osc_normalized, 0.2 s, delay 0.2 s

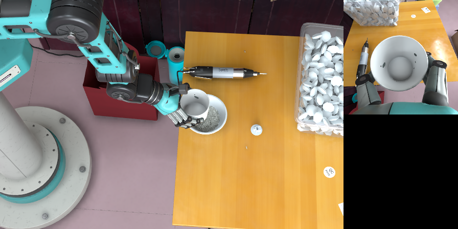R 459 432 162, 56 54 -63, 70 -71 1, 62, tips 0 -40 122, 19 33 123, 0 36 123, -19 35 123. Camera 885 34 1534, -31 23 -92, 65 76 -3

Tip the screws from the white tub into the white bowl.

done
